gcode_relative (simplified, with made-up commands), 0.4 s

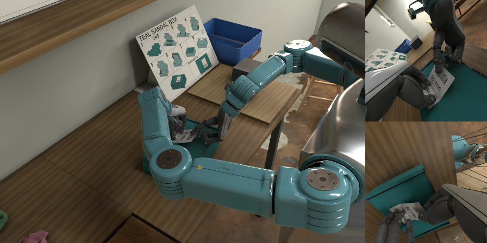R 492 -3 105, 77 53 -36, -45 4 -89, 0, tips 15 36 125, 17 51 126, 6 44 69. L 556 14 94, 0 -1 -100, -12 99 -1, 25, tips 15 -26 124, 21 -66 125, 4 -67 125. Base. Camera 24 723 853, 45 -63 -62, -82 -58 -1

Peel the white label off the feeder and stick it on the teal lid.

T1 G91 G1 X0.0 Y0.0 Z0.0 A0.0 B0.0 C0.0 S11.9
T1 M100 (thumb) 0.0 -2.9 0.0
T1 M100 (index) -1.3 15.7 -3.6
T1 M100 (middle) 0.0 -0.1 4.7
T2 G91 G1 X0.0 Y0.0 Z0.0 A0.0 B0.0 C0.0 S13.9
T2 M100 (thumb) -0.1 -1.2 0.0
T2 M100 (index) 0.0 -0.3 -0.6
T2 M100 (middle) 0.0 1.1 -0.5
